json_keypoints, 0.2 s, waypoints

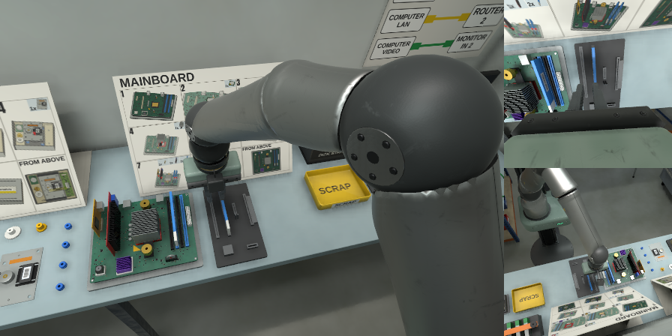R 522 209 85, 0 -3 -100, 0 -100 3, 17. Base. Camera 135 258 668, 60 -20 -78, -24 -97 6
{"arm": {"points": [521.5, 212.3, 205.2, 521.7, 227.1, 84.7, 521.6, 190.2, 85.8]}, "base": [0.0, 0.0, 0.000]}

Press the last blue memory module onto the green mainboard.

{"arm": {"points": [522.5, 197.5, 197.1, 523.0, 211.7, 76.6, 523.0, 174.8, 77.9]}, "base": [-0.1, 0.0, 0.000]}
